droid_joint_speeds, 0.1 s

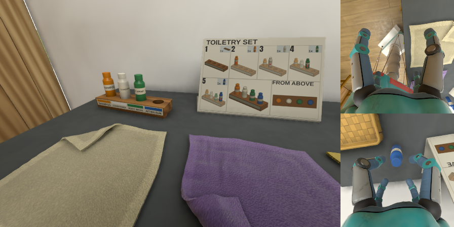R joints 59 127 -86 84 122 -71 -35, 210 -734 160, 2 0 -100, 100 1 2, 67, tips 0 -40 123, 40 0 123, 0 40 123, -40 0 123. L joints 103 77 -80 142 -69 80 85, 286 225 186, -1 0 -100, 100 1 -1, 126, tips 0 73 123, 73 0 123, 0 -73 123, -73 0 123. Torso joints 388. Base. Head -25 28. Camera 160 -38 207, 80 -37 -46, -42 -91 0

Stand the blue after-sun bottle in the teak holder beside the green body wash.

[-0.06, -0.03, -0.21, 0.14, 0.03, 0.32, 0.01, 0.55, 0.000, 0.000, 0.000, 0.000, 0.000, 0.000, 0.000, 0.000, 0.000, 0.000, 0.000, 0.000, 0.00, 0.00, 0.00, 0.00, 0.00, 0.00, 0.00, 0.00, 0.000, 0.000, 0.000, 0.000, 0.000, 0.000, 0.000, 0.000, 0.000, 0.000, 0.000, 0.000, 0.000, 0.000, 0.000, 0.00, 0.00, 0.00]
